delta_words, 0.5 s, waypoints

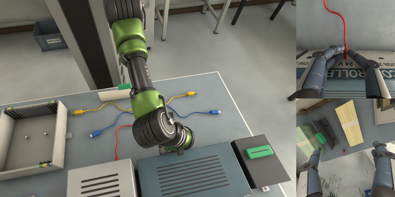R -812 469 93, 0 100 0, -7 0 -100, 126, tips 0 -75 146, 12 74 147, -12 74 147. L 84 576 155, 0 100 2, 99 0 12, 5, tips 0 12 145, 12 -11 146, -12 -10 146. Base. Camera 1456, 0 85 53, 100 0 0

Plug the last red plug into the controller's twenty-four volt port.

R right 0 tipaway 0 L right 0 tipaway 0 open 19t500510500i500490500m500490500 B500500500
